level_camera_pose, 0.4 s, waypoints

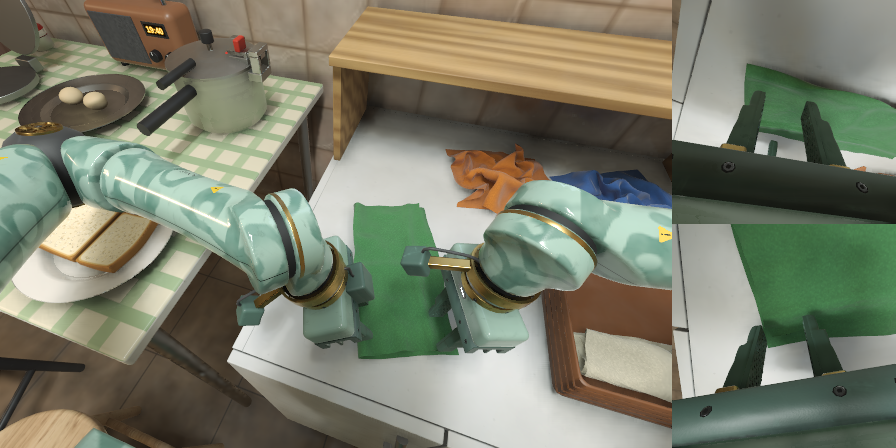R 144 412 146, -14 99 -2, -4 1 100, 36. L 33 404 158, 41 91 3, -6 -1 100, 36. Base. Head 19 52. Camera 451, 0 79 62, 100 0 0
R536603287486599498496501600036 L508601289541591503494499600036 B500500500 E500500

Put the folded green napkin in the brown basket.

R536604287486599498498501600036 L511603287542591502497499600036
